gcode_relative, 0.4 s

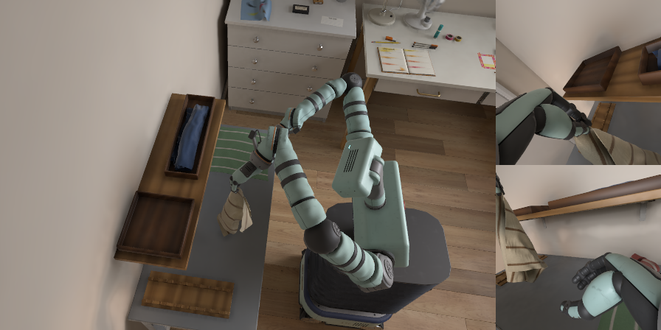R 502 -176 954, -1 82 -57, 99 7 8, 30, tips 13 18 105, 17 61 105, 3 60 105. L 588 64 1142, 22 6 -97, -60 -78 -18, 0, tips 13 -37 105, 20 -41 105, 3 -38 105. Base. Camera 522 623 2111, 3 -55 -83, -99 -11 4

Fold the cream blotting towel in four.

T1 G91 G1 X3.7 Y5.2 Z0.5 A0.5 B0.5 C1.0 S30.2
T2 G91 G1 X-5.2 Y0.5 Z-0.6 A0.5 B0.4 C-7.1 S0.0
